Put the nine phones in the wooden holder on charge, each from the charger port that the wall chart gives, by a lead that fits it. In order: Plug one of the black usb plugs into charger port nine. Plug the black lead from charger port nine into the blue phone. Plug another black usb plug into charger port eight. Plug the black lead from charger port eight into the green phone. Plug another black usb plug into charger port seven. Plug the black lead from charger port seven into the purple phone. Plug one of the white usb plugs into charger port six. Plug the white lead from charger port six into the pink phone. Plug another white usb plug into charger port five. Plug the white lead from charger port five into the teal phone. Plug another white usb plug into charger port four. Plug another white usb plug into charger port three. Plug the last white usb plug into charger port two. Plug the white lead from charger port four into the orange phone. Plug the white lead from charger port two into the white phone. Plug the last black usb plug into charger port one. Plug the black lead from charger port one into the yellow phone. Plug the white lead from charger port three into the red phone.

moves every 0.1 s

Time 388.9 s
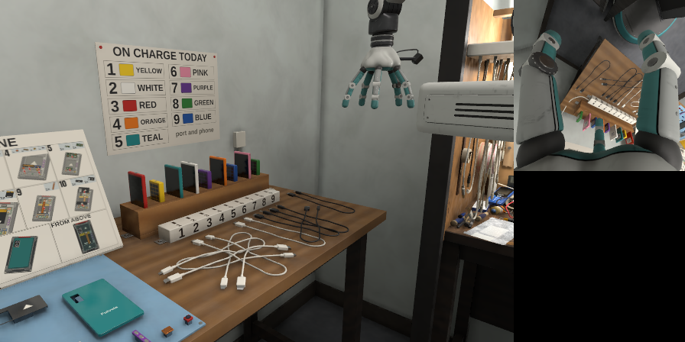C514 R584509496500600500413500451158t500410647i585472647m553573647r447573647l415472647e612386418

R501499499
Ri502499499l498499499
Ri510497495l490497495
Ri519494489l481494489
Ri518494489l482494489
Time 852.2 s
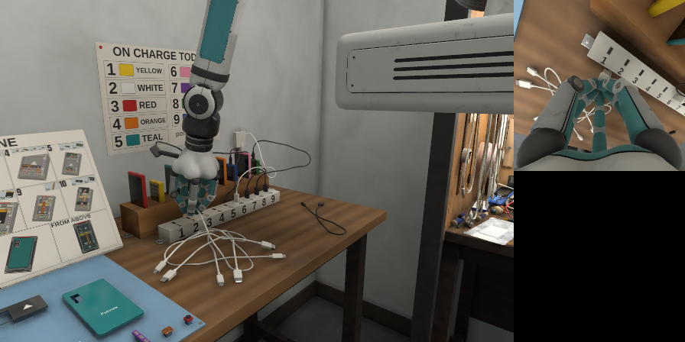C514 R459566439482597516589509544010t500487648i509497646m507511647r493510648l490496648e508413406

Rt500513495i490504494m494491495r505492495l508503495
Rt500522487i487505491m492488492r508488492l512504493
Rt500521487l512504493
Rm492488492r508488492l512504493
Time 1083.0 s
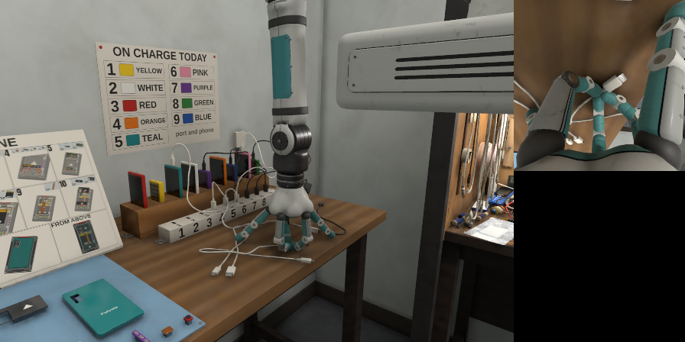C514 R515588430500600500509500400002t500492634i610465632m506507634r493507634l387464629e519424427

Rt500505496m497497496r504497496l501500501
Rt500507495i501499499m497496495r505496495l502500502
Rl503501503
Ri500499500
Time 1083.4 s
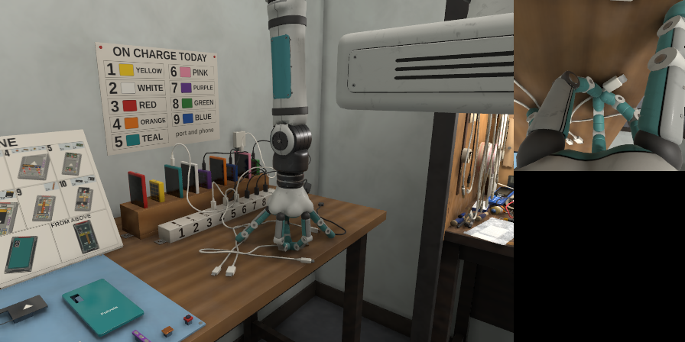C514 R515588430500600500509500400001t500492634i610464632m505506633r493507634l388464630e519424427

Ri499500500l502501502
Ri499501501
hold
R501498500i498501502l501500501
R501492500
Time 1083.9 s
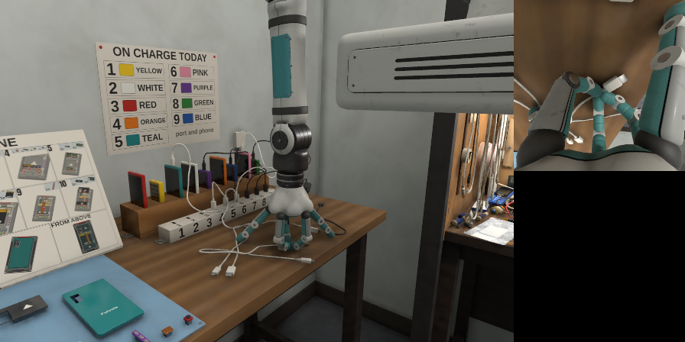C514 R515588430500600500509500400001t500492634i608465633m505507634r493507634l390464632e519423427

R501482499i498500501
R501472499l501500501
R502467500i499501501l502501501
R502467500i497501502l502501502
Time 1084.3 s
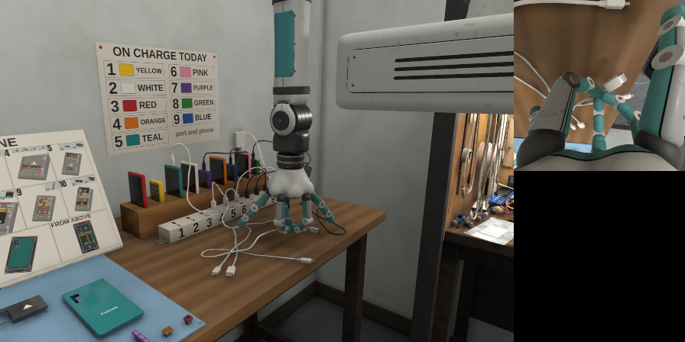C514 R515576430500600500509500400001t500492634i607465634m505506634r493507634l392465634e522414423

R501473500500500500500i496502503
R501486500l504501503
R501496500l501500501
hold
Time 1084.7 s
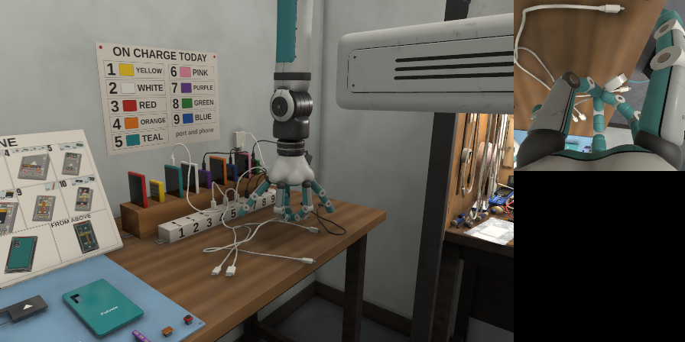C514 R515571430500600500509500400001t500492634i603467637m505506634r493507634l394466635e525407420

Rl501500500
Rl500500499
Ri489503506r498506505l502501502
Ri488504507r495509507l511504507
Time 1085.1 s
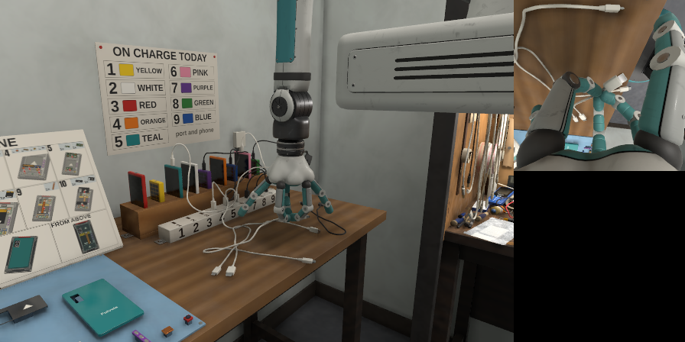C514 R515571430500600500509500400002t500493634i599468640m505506634r493509636l394466635e525407420

Ri488504507l514504509
Ri490503504r495507506l514504509
Rt500505496i493502503r496505504l514504508
Ri494502502r497504504l515505507
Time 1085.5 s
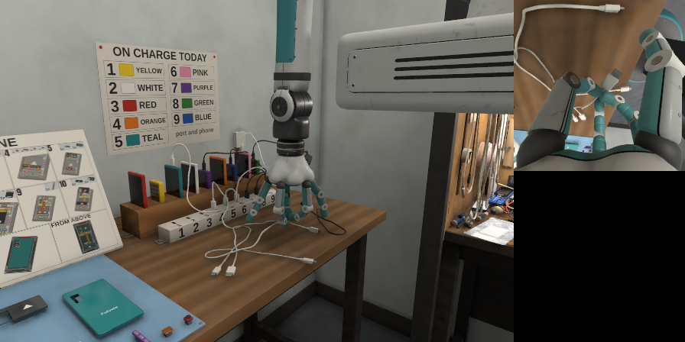C514 R515571430500600500509500400008t500493634i587472645m504507633r487517643l414472648e525407420

Ri494502501r497504504l515505506
Rm498496497l515505505
Ri495501501l516505504
Rl516505503
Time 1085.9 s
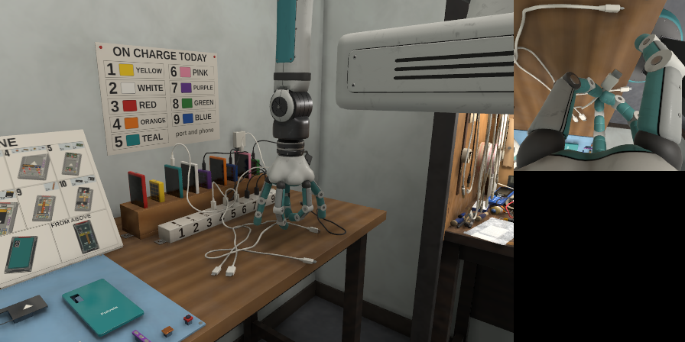C514 R515571430500600500509500400011t500493634i581474646m504507633r485521647l432478654e525407420

Rl516505503
hold
hold
Rr504495500l516506500
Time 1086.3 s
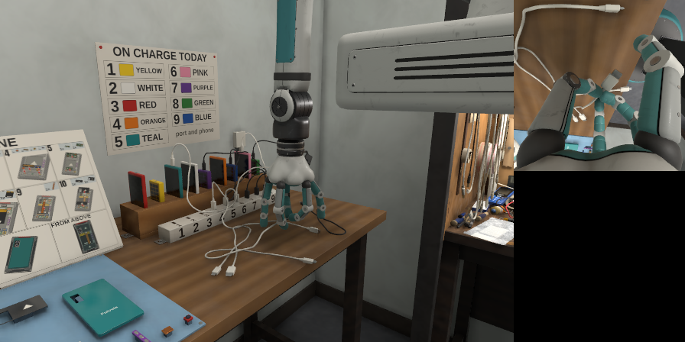C514 R515571430500600500509500400011t500495634i580474647m504507634r485521647l445482657e525407420

Rl516506500
Rt500502497r504495500l516505499
Rt500502498r504495500l516505498
Rr504495500l516505497
